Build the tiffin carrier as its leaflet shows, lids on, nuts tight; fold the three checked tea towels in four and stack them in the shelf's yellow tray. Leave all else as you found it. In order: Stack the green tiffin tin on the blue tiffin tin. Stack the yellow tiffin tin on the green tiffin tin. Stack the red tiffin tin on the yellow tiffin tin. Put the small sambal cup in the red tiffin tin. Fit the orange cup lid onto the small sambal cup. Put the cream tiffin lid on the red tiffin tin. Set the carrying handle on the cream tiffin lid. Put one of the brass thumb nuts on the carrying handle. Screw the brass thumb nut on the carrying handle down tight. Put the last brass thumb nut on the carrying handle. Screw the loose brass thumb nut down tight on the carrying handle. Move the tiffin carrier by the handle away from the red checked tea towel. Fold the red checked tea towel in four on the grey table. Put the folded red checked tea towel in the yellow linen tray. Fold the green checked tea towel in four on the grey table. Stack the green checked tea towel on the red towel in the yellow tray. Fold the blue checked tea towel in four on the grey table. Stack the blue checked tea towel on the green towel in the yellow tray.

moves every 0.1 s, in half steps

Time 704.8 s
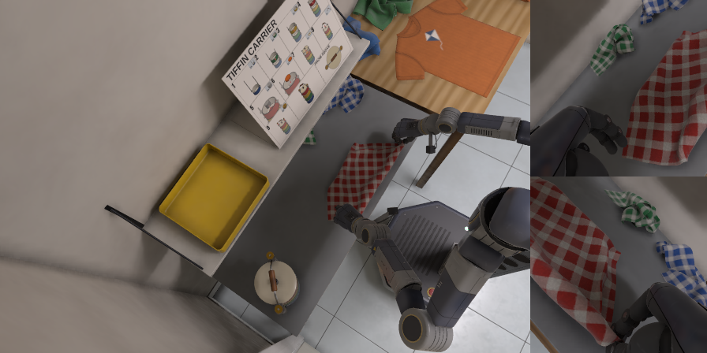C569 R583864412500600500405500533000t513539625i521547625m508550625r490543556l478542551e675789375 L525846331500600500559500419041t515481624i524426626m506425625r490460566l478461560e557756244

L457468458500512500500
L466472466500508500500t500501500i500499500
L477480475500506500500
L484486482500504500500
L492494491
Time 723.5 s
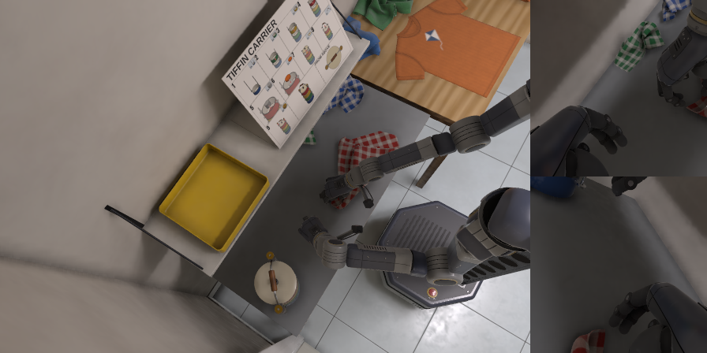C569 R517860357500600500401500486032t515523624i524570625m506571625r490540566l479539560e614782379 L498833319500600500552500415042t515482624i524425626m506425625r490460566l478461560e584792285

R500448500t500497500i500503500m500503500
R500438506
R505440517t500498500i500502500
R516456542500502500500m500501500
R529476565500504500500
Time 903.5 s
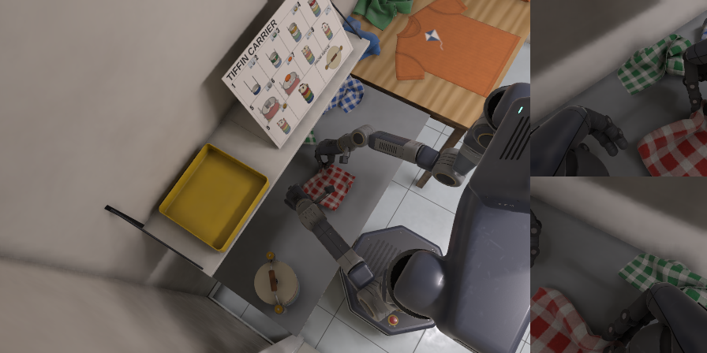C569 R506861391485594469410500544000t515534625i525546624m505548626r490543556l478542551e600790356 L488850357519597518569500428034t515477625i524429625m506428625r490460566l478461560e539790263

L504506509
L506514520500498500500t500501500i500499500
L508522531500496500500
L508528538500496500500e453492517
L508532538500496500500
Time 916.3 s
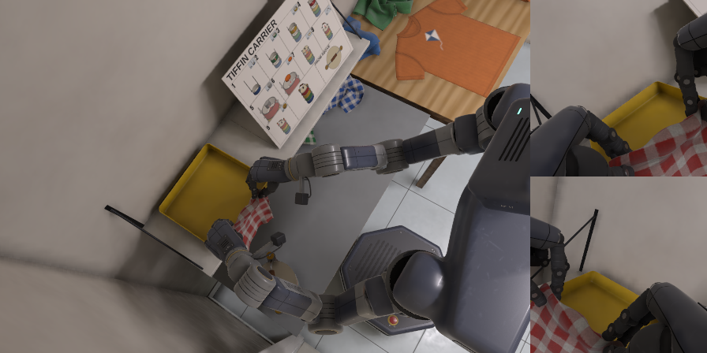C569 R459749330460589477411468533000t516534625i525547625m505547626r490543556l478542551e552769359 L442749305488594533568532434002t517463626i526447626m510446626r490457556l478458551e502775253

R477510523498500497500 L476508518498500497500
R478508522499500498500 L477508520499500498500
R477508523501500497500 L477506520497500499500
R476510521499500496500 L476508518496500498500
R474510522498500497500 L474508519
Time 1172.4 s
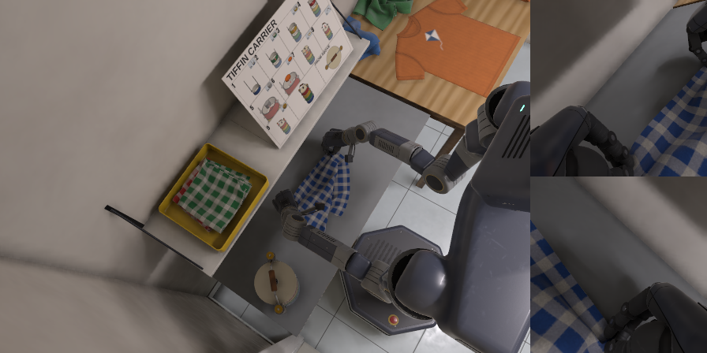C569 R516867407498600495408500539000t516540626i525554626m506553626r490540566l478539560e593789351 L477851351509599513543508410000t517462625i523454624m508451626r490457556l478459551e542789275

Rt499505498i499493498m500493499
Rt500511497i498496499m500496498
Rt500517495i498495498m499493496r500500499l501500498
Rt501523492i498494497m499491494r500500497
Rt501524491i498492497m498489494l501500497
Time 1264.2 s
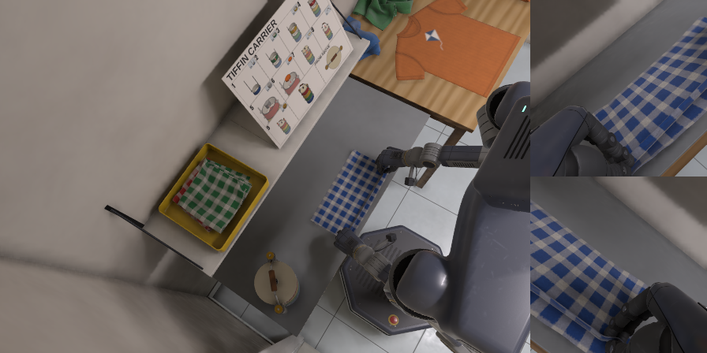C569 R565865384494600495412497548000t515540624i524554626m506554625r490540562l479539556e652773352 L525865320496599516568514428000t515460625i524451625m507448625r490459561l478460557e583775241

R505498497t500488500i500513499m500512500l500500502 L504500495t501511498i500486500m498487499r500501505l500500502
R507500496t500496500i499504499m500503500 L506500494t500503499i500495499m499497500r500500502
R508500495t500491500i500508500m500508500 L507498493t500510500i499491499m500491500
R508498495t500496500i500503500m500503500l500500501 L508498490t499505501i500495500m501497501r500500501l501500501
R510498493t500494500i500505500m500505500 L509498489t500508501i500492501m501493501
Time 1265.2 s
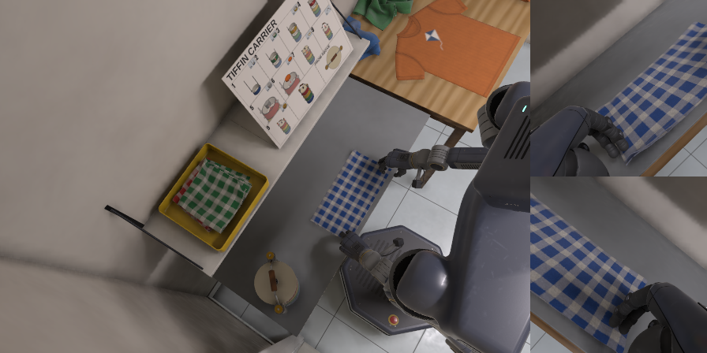C569 R570862381494600495412497548031t515524624i524570625m506570625r490540566l479539560e657769350 L530860315496599516568514428031t515476624i524430625m506430625r490460566l479460559e588770237

R503462501 L493462497499506498500
R496460505t500498500i500502500m500502500 L483466499498514497500t500503500i500498500m500498500
R487466516i500502500 L475472502499518496500
R476470525500502500500t500497500i500503500m500502500 L471480503499520496500t500502500i500498500m500498500
R469474533m500502500 L468482506498520497500
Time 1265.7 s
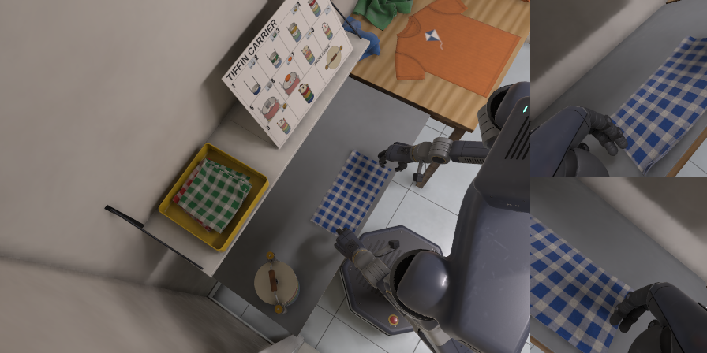C569 R568853385494600495412497548036t515521624i524572625m506572625r490540566l479539560e659767351 L525852315501599515559512420038t515479624i524427625m506427625r490460566l479460559e575771226

R467476536500502500500t500497500i500502500m500502500 L470482505498520497500t500502500i500498500m500498500
R468478538500502500500m500502500e484514530 L470480505499520496500
R469478537t500498500i500502500m500502500 L472482504498520497500t500502500i500498500m500498500
R471478536500502500500 L473482506498520497500
R472478533m500502500 L474482505498518497500
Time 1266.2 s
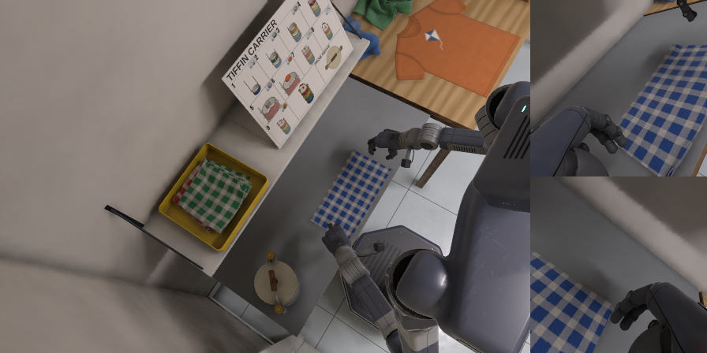C569 R559847395494600495413497550042t515518624i524575625m506575625r490540566l479539560e654771359 L517847317508599513543508410043t515482624i524424625m506424625r490460566l479460559e553773219

R477482527501502502500t500499500i500501500m500501500 L479484504499514498500t500501500
R483488518 L485490503499510498500
R494494509 L493494500499506498500
hold
hold
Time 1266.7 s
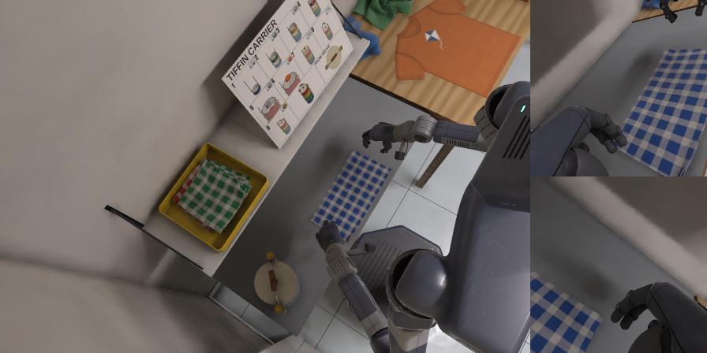C569 R555844400493600495414496550044t515518624i524576625m506576625r490540566l479539560e651774361 L514844318511599511535506407044t515482624i524424625m506424625r490460566l479460559e545773219

hold
R500500500
R500500500
L502500499
hold
L502500499
hold
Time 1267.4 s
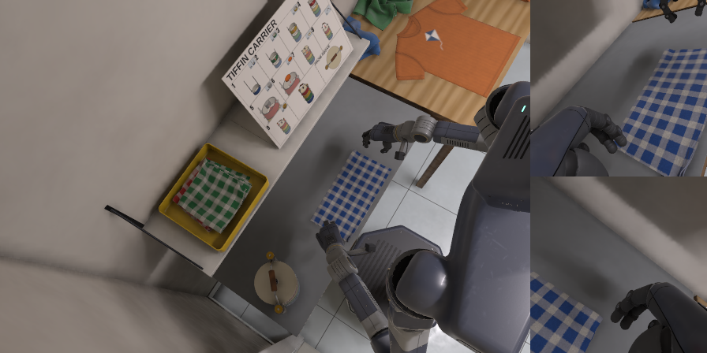C569 R555844400493600495414496550044t515518624i524576625m506576625r490540566l479539560e651774361 L514844317510599511535506407044t515482624i524424625m506424625r490460566l479460559e546773219

L502500499
hold
L502498499
R502498499e502510499 Le494506494
Re503518498 Le496514491
Re504524499 Le503522493
R500496500e506526501 Le506526494
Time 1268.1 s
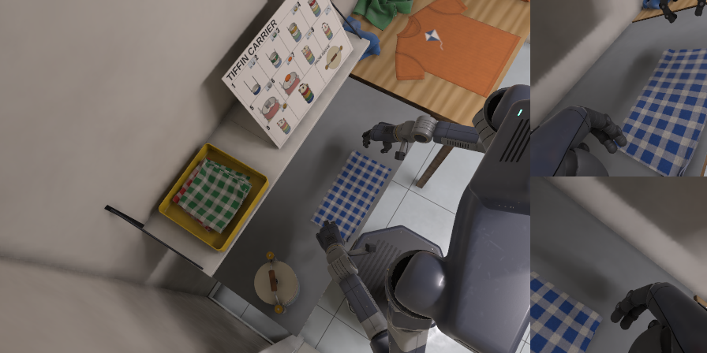C569 R555844400493600495414496550044t515518624i524576625m506576625r490540566l479539560e652777360 L514844317510599511535506407044t515482624i524424625m506424625r490460566l479460559e545776218

Re506530501 Le506530494
Re506534501 Le506532494
Re506536501 Le506534494
Re506536501 Le504536495
Re504536502 Le504536495
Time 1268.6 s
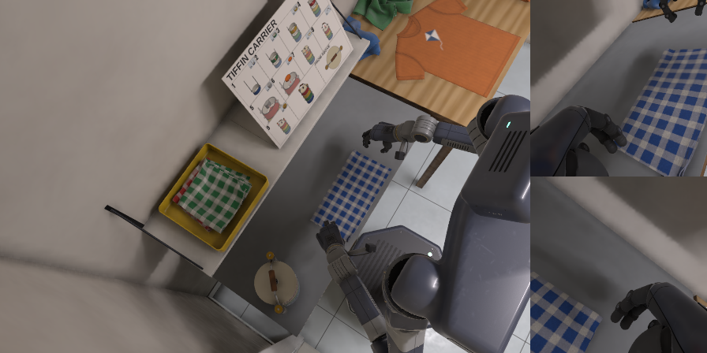C569 R555844400493600495414496550044t515518624i524576625m506576625r490540566l479539560e653786360 L514844317510599511535507407044t515482624i524424625m506424625r490460566l479460559e547785216

R502500499e502534503 Le502534496
Re502530503 Le503530498
Re501524502 L500500500e502524499
Re499520503 Le502518499
R502502499
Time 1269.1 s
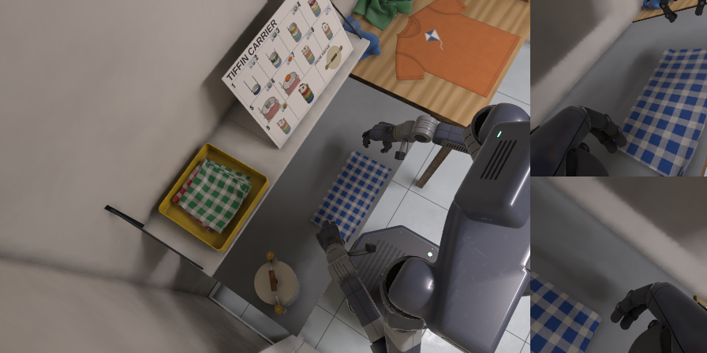C569 R555844400493600495414496550044t515518624i524576625m506576625r490540566l479539560e654793361 L514844317510599511535507407044t515482624i524424625m506424625r490460566l479460559e547793216

hold
hold
L502502499
hold
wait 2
L503502501
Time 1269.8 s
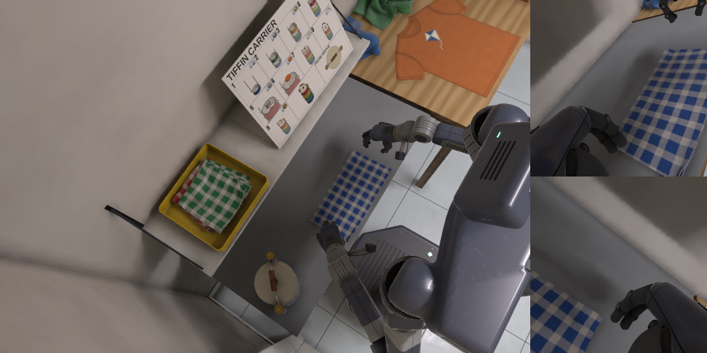C569 R555844400493600495414496550044t515518624i524576625m506576625r490540566l479539560e654794361 L514844317510599511535506407044t515482624i524424625m506424625r490460566l479460559e547793216

L508506502501502497500e509510506
L518514505498502494500e519516514
L527520508497504492500e525520524
L535522513496506491500e531522532
L540524521497510488500e534528545
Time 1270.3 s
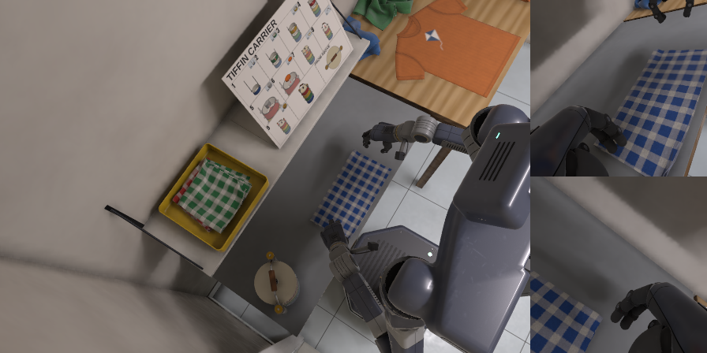C569 R555844400493600495414496550044t515518624i524576625m506576625r490540566l479539560e654794361 L520848319516598508533503406044t515482624i524424625m506424625r490460566l479460559e553797221

L543520532498512487500e534532555
R500500500 L539514541501516487500e532534563
L534508547502520489500e526532572
L525502553504522492500e516530576
L515496555505524497500e505530576
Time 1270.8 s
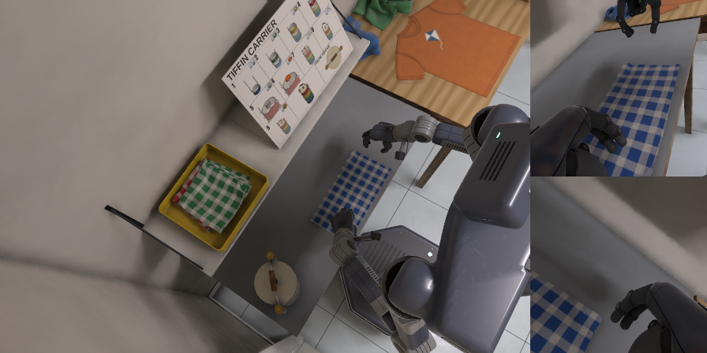C569 R555844400493600495414496550044t515518624i524576625m506576625r490540566l479539560e654794361 L530852331528596505517501401044t515482624i524424625m506424625r490460566l479460559e560806238

L501490552506528498500e493528577
L486486545507528503500e483522573
L476484537506526506500e475516564
L470484527504526507500e469514554
L466486518504524509500e465510545
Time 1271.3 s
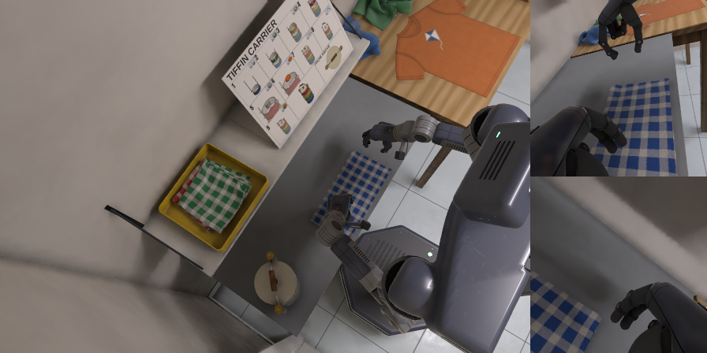C569 R555844400493600495414496550044t515518624i524576625m506576625r490540566l479539560e654794361 L526848343526597503491506401044t515482624i524424625m506424625r490460566l479460559e555812257

L463490510502520511500
L466490503501516509500
L473492499499512506500
L482496498499508506500
L491498497499506503500
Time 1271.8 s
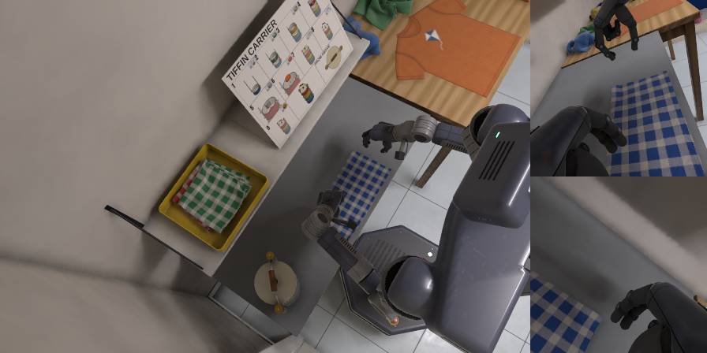C569 R555844400493600495414496550044t515518624i524576625m506576625r490540566l479539560e654794361 L517847344519598500476505403044t515482624i524424625m506424625r490460566l479460559e548813264

hold
hold
R499500491500506500500 L502502503500502500500i500499500
R495502484500510500500t500499500i500501500m500501500 L501504509500506500500t500501500m500499500
R492502477500516500500 L502506513500510500500
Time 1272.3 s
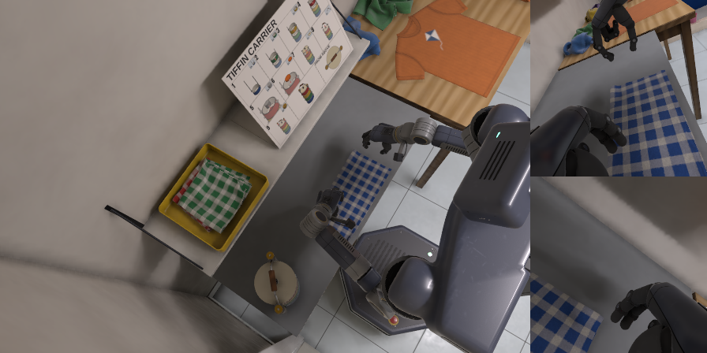C569 R554844398493600495416496554044t515518624i524576625m506576625r490540566l479539560e653795358 L517847345519598499473504404044t515483624i524424625m506424625r490460566l479460559e546813265

R487504470498522501500 L504508517500512500500i500499500m500499500
R487504466499524503500 L505508518500514500500
R486504464499526503500t501499500i500501500m500501500 L503508519499514498500t501501500m500499500
R485506462499528503500 L503508519499514498500
R485506462498528504500t500498500i500501500m500501500 L503508519502512499500t500501500i500499500
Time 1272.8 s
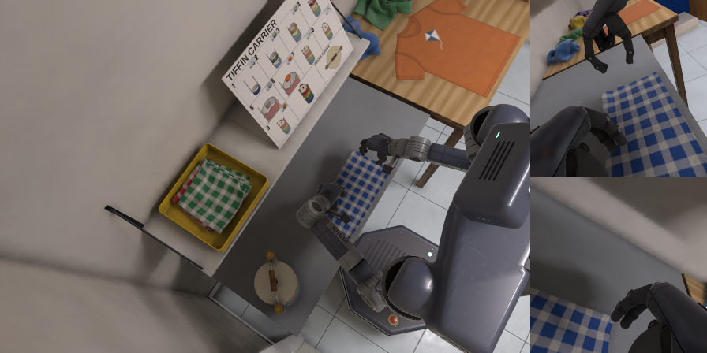C569 R550846390490599497431495572046t515516624i524578625m506578625r490540566l479539560e649799348 L518849351519598496461504408046t515484624i524423625m507422626r490460566l479460559e540812270

R485506462498528504500 L503508519502512499500t500501500
R485504462499528503500i500501500m500501500 L503508519500514500500t500501500i500499500m500499500
R486506464498528501500 L503508519500514500500t500501500
R489508464498526501500t500499500i500501500m500501500 L503510519500514500500t500501500i500499500
R492510462499526503500 L503510519500514500500
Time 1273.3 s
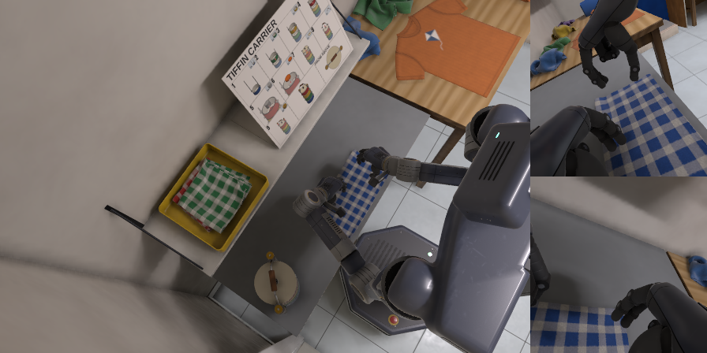C569 R546848380487599498452495588049t515515624i524579625m507579625r490540566l479539560e644802344 L518852356519598493449504414049t515485624i524422625m507421626r490460566l479460559e534811276

R495512463499526503500t500499500i500501500m500501500 L503508519499512498500t500501500i500499500m500499500
R496512464499524503500 L503508519501512497500
R497514463499524503500t500499500i500501500 L503508519502514499500t500501500i500499500
R499514462499524503500 L503508519500514500500t500501500
R500514464499524503500i500501500m500501500 L503508519500512500500t500501500i500499500m500499500
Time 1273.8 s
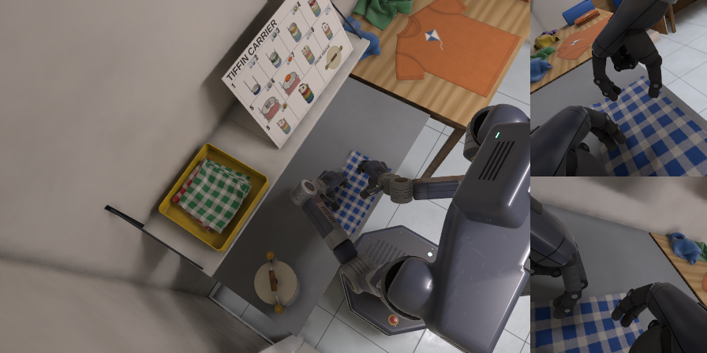C569 R544852370484599502475494597051t515514624i524580625m507580625r490540566l479539560e639804345 L519855362520598490439505421051t515486624i524421625m507420626r490460566l479460559e528809283

R500516464499524503500 L503508519500514500500t500501500
R502516463498522501500t500499500 L503508519500514500500t500501500i500499500
R502516463498522501500 L502508521500512500500
R500516464499524503500i500501500 L503510519501512497500t500501500i500499500m500499500
R500514464499524503500 L503512519501514497500
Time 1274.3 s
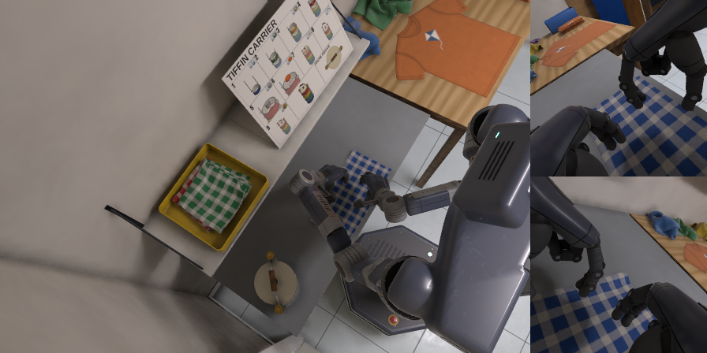C569 R544856361482598506497494600053t515513624i524580625m507581625r490540566l479539560e631808347 L519858368519597487429505430053t515487624i524419625m507419626r490460566l479460559e523805291

R501514466498522501500 L502512518500512500500
R501520473498516501500 L502516511501508502500
R501526480498512501500 L502520503500504500500
R502526489 L503520501
R499522496 L502516499
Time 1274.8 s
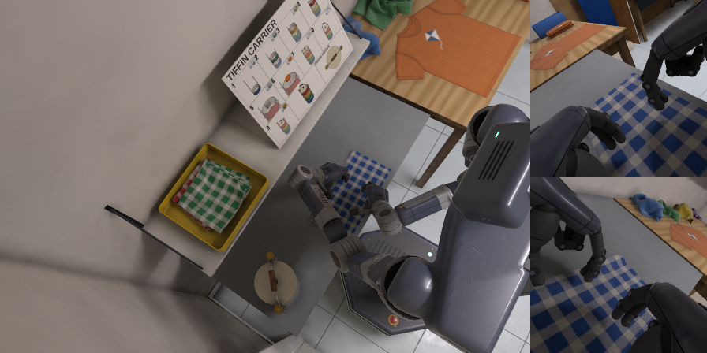C569 R544862355482598508511494599053t515513624i524581625m507581625r490540566l479539560e624810350 L520863371519597486425505435053t515487624i524419625m507419626r490460566l479460559e521801296

R501512497500500500500 L502508499
R502504499
hold
hold
R499504498 L502506499
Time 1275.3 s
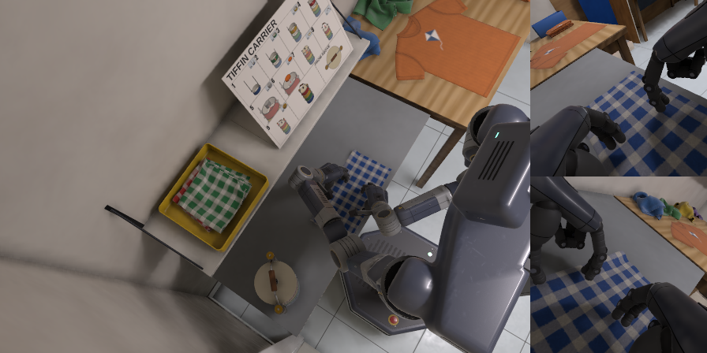C569 R544864355482598508511494599053t515513624i524581625m507581625r490540566l479539560e623810350 L520864371519597486425505434053t515487624i524419625m507419626r490460566l479460559e521801297

R497510499 L502510499
R496510501 L503510501
R498510501 L503510501
R500510500 L502508499
R502508499 L501508497
